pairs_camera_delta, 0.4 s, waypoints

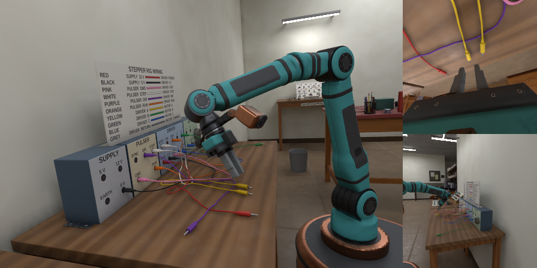R 103 110 698, 49 86 -13, 56 -20 80, 22. Camera 310, -9 -98 -18

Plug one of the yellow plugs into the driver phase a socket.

position x=+13 y=+52 z=+5 rotation rx=-9.9 ry=+4.2 rz=-14.0
